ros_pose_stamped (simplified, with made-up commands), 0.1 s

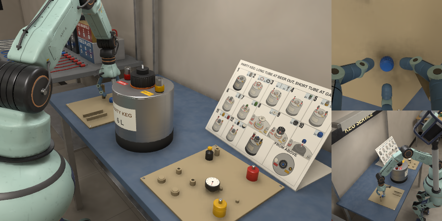R 395 404 41, 0 0 -100, 8 100 0, 47, tips 0 -31 147, 27 15 147, -28 16 146. Base. Camera -136 -755 556, 53 73 -43, 81 -59 1
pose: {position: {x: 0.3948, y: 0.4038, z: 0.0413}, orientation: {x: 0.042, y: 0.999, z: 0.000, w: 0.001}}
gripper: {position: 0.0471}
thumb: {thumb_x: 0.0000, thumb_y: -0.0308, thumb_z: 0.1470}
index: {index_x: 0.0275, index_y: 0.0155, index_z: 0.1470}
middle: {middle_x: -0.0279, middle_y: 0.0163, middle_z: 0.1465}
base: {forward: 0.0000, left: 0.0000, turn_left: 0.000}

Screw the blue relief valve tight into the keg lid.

pose: {position: {x: 0.3939, y: 0.4032, z: 0.0306}, orientation: {x: 0.042, y: 0.999, z: 0.000, w: 0.001}}
gripper: {position: 0.0398}
thumb: {thumb_x: 0.0000, thumb_y: -0.0278, thumb_z: 0.1470}
index: {index_x: 0.0246, index_y: 0.0137, index_z: 0.1469}
middle: {middle_x: -0.0255, middle_y: 0.0144, middle_z: 0.1464}
